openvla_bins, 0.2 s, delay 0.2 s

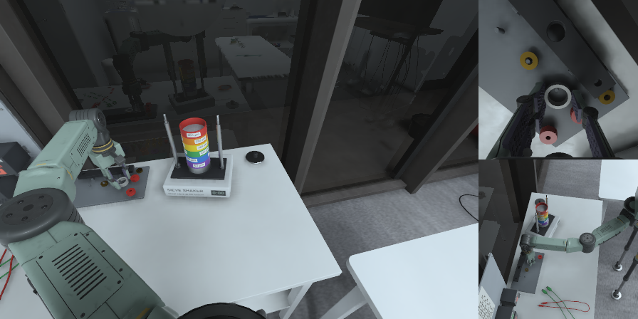R -437 72 764, 0 75 67, 52 -57 64, 38. Base. Head -12 42. Camera 1354, 0 -74 -67

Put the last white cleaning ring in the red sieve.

128 126 126 128 128 128 65 128 128 128 128 128
